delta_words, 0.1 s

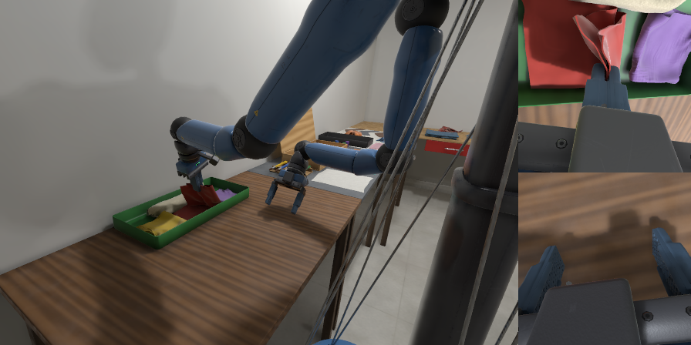R 95 411 866, -37 79 -49, -84 -5 54, 92. L -196 353 869, 9 94 34, 50 -33 80, 3. Base. Camera 456, 1 32 95, 100 -4 0

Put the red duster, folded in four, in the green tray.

R right 0 L left 6 down 9 near 11 tipaway 3 cw 1 tipright 2 open 1 B500500500
